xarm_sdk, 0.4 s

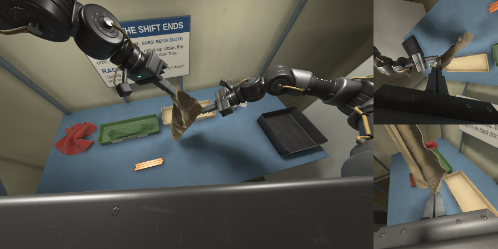R 475 -99 225, 4 80 -60, 100 -3 3, 2. L 432 32 390, 7 -61 -79, 47 72 -51, 1. Base. Head -3 57. Camera 120 -4 669, 54 -3 -84, -5 -100 0
right.set_servo_cartesian([475.2, -98.9, 225.1, 177.1, -52.9, 90.6])
right.set_gripper_position(15)
left.set_servo_cartesian([432.2, 31.8, 389.6, -147.1, 19.9, 159.3])
left.set_gripper_position(11)
base.move(0.0, 0.0, 0.0)
head.move(-2.9, 57.4)

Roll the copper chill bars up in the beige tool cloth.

right.set_servo_cartesian([480.4, -130.2, 259.5, 176.5, -38.3, 94.5])
right.set_gripper_position(0)
left.set_servo_cartesian([434.9, 40.8, 371.1, -156.4, 23.6, 146.0])
left.set_gripper_position(0)
base.move(0.1, 0.0, 0.0)
